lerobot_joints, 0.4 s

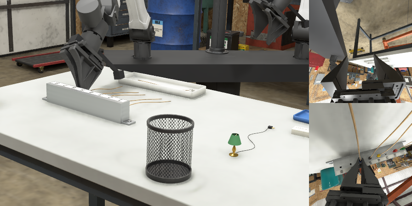R joints -21 38 88 2 95 31, 610 -505 31, 70 -36 -61, 65 66 36, 8. L joints 37 -8 118 43 61 -32, 270 68 109, 4 -62 -78, 97 21 -13, 75. Camera 1857 -494 389, -95 13 -30, 13 99 3
{"right_j1.pos": -21.3, "right_j2.pos": 38.2, "right_j3.pos": 87.9, "right_j4.pos": 1.9, "right_j5.pos": 94.6, "right_j6.pos": 30.7, "right_grip.pos": 10, "left_j1.pos": 36.5, "left_j2.pos": -8.2, "left_j3.pos": 117.9, "left_j4.pos": 43.1, "left_j5.pos": 61.3, "left_j6.pos": -31.5, "left_grip.pos": 100}

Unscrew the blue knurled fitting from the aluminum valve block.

{"right_j1.pos": -9.8, "right_j2.pos": 55.3, "right_j3.pos": 55.0, "right_j4.pos": 32.7, "right_j5.pos": 131.0, "right_j6.pos": 9.3, "right_grip.pos": 4, "left_j1.pos": 36.5, "left_j2.pos": -8.2, "left_j3.pos": 117.9, "left_j4.pos": 43.1, "left_j5.pos": 61.3, "left_j6.pos": -31.5, "left_grip.pos": 100}
